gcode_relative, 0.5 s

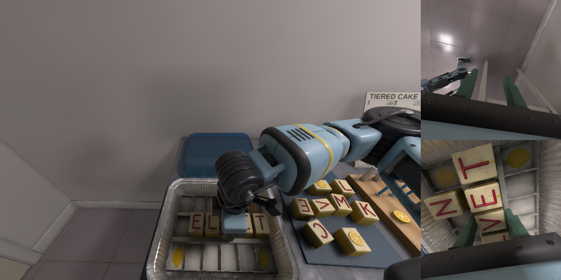R 368 -93 38, 0 0 -100, -98 20 0, 55. L 354 382 159, 1 -1 -100, 98 -19 1, 50. Base. Head -10 38. Camera 220 -16 454, 77 -14 -62, -18 -98 0

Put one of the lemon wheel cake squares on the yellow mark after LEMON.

T1 G91 G1 X2.1 Y-15.8 Z46.9 A0.0 B0.0 C1.3 S60.7
